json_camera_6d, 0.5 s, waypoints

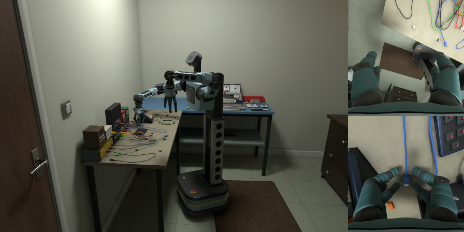R -314 52 2266, 2 95 32, -52 28 -81, 25, tips 18 -21 131, 19 21 131, -19 20 131, -19 -20 131. L -24 -53 1653, 1 95 31, -30 -29 91, 112, tips 19 66 131, 19 -66 131, -19 -66 131, -19 66 131. Base. Camera 1600, -1 -95 -31
{"right": {"position": [-0.314, 0.052, 2.266], "rotation": [0.854, 0.149, -0.498, -0.520, 0.280, -0.807], "gripper": 0.025, "thumb": [0.018, -0.021, 0.131], "index": [0.019, 0.021, 0.131], "middle": [-0.019, 0.020, 0.131], "ring": [-0.019, -0.020, 0.131]}, "left": {"position": [-0.024, -0.053, 1.653], "rotation": [-0.955, 0.104, -0.278, -0.296, -0.294, 0.909], "gripper": 0.112, "thumb": [0.019, 0.066, 0.131], "index": [0.019, -0.066, 0.131], "middle": [-0.019, -0.066, 0.131], "ring": [-0.019, 0.066, 0.131]}, "base": [0.000, 0.000, 0.000]}

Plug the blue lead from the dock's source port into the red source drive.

{"right": {"position": [-0.314, 0.081, 2.275], "rotation": [0.848, 0.161, -0.504, -0.529, 0.277, -0.802], "gripper": 0.025, "thumb": [0.018, -0.021, 0.131], "index": [0.019, 0.021, 0.131], "middle": [-0.019, 0.021, 0.131], "ring": [-0.019, -0.020, 0.131]}, "left": {"position": [-0.025, -0.053, 1.654], "rotation": [-0.955, 0.105, -0.277, -0.296, -0.295, 0.909], "gripper": 0.112, "thumb": [0.019, 0.066, 0.131], "index": [0.019, -0.066, 0.131], "middle": [-0.019, -0.066, 0.131], "ring": [-0.019, 0.066, 0.131]}, "base": [0.000, 0.000, 0.000]}
